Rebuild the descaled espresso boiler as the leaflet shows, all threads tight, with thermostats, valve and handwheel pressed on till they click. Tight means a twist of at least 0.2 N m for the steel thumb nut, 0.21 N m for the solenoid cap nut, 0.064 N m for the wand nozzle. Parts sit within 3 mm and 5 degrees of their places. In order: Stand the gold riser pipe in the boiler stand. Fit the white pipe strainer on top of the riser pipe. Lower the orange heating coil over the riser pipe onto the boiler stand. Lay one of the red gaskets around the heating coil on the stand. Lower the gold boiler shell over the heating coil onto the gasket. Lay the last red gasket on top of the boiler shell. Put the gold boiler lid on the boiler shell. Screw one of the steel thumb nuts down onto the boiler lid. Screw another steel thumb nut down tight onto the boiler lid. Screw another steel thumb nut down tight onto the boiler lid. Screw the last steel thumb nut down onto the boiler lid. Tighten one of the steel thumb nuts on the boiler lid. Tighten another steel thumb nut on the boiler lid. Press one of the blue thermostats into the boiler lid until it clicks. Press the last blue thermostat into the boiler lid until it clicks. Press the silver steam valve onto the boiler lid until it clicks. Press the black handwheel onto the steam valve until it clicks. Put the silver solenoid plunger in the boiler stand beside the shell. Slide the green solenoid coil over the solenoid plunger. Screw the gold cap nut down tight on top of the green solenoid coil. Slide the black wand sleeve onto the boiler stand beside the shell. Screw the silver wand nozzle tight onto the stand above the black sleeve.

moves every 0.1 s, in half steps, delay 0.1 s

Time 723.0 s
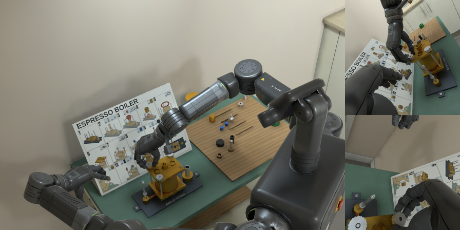C541 R465780502501600504400501502018t515530625i524563625m506562625r490543556l478542551e556716540 L422767464519596521439528426096t515512623i521394624m504394625r487393622l472396602e460733397

R503498499500520500500t501517495i499494499m499489496e490498494
R503498499500556500500
R501498498500592500500i499494498m500489495
R501500498500612500500
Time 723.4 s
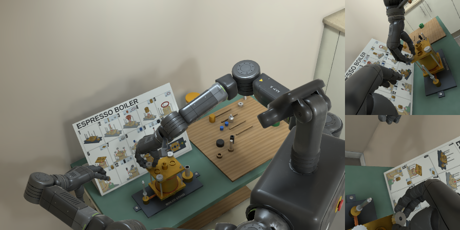C541 R465780502503600503404501528016t514531625i524562625m505562625r490543556l478542551e554716538 L423767464519596521439528426096t515512623i521394624m504394625r487393622l472396602e460733397

R500500500500614500500
R501498498501614498500e428514429
R501498498501614498500
R501498498501614498500
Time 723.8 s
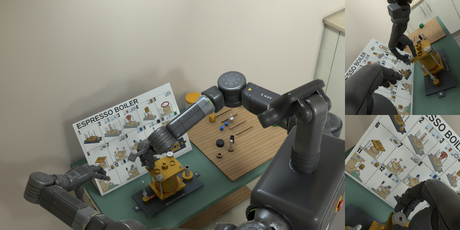C541 R465780502504600500454502589016t514531625i524562625m506561625r490543556l478542551e541719527 L422767464519596521439528426096t515512623i521394624m504394625r487393622l472396602e460733397

R503500499501614498500e438510414
R503498499500614500500e442502412
R503498499500608500500e451502412
R504498498500568500500
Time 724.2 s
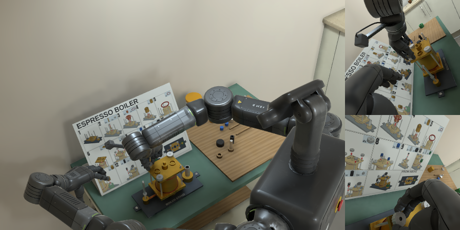C541 R465780502504600498532501595016t514531625i524562625m506561625r490543556l478542551e528721511 L422768464519596521439528426096t515512623i521394624m504394625r487393622l472396602e460733397

R504498498500528500500
hold
hold
hold
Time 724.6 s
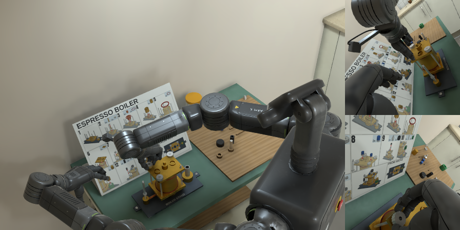C541 R465780502503600498552500586016t514531625i524562625m506561625r490543556l478542551e525722504 L422767464519596521439528426096t515512623i521394624m504394625r487393622l472396602e460733397

Rt501508498i499497499m500494498
R501498498499494502500t499500500i500499500m500499500
R501498498499482502500t500499500i500501500m500501500
R503498499499464502500t500498500i500501500m500501500
R503498499502432504500t500498500i500502500m500501500e528480555
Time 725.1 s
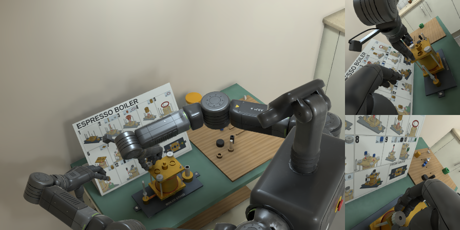C541 R465780502503600498545500589019t515530625i525564625m506564625r490543556l478542551e525722505 L422767464519596521439528426096t515512623i521394624m504394625r487393622l472396602e460733397

R502496501503402506500t500497500i500502500m500502500
R504496500504384505500t500497500i500503500m500503499e552466582
R504496500504380505500i500501500
R506496501502378504500t500498500r500498503l500499503e571470582
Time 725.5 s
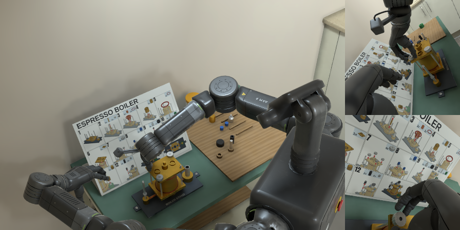C541 R465780502500600502476498597025t515527625i525567625m506566625r490543556l478542551e533717518 L422767464519596521439528426096t515512623i521394624m504394625r487393622l472396602e460733397

R506498501501380503500t500499500i499500500r500499503
R504496500499378502500m500500501r500498507l501498506
R504498500500380500500r500500504l501499503e575492559
R502498504499398502500r500500502e556482539
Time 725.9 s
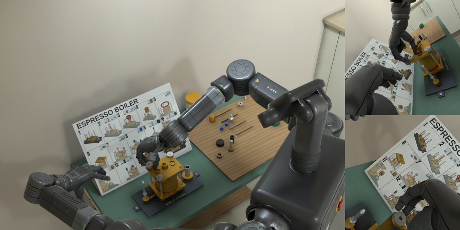C541 R465780502498600502411497545027t515526625i524567625m506567625r490541561l478540555e549713535 L423767464519596521439528426096t515512623i521394624m504394625r487393622l472396602e460733397

R501498503499416502500r500500502l500500502
R501498503497428501500
R499496502497434501500r500500502
R501496503499438502500t500501500r500500502l501500502
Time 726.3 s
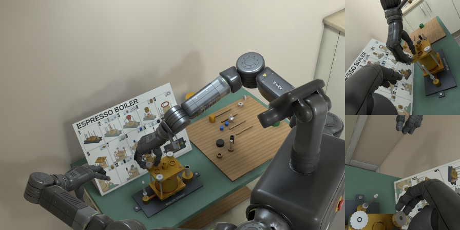C541 R465780502497600500401497487027t515525625i524567625m506567626r490541564l478539558e558710541 L422767464519596521439528426096t515512623i521394624m504394625r487393622l472396602e460733397

R500498500499438502500
R500498500500438500500r500499501e500560500
R502498501500432500500r500499501e491584492
R502496501500422500500e474596476
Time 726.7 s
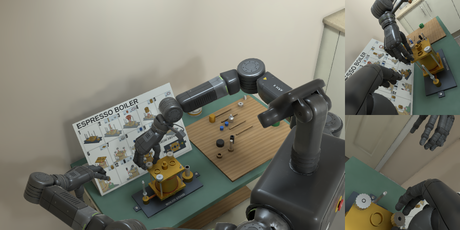C541 R465780503498600498416497446026t515526625i524567625m506567626r490541565l479539559e559716541 L422767464519596521439528426096t515512623i521394624m504394625r487393622l472396602e460733397

R502498501499414502500e453588457
R502500501499408502500
R501500498502404501500
R501496498502410501500
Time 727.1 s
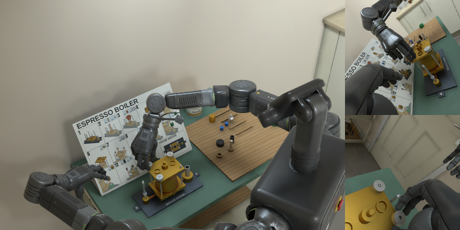C541 R465780503499600496462496407026t515526625i524567625m506567626r490540566l479539559e550732534 L422767464519596521439528426096t515512623i521394624m504394625r487393622l472396602e460733397

R501494498502444501500
R503496499500478500500
hold
hold
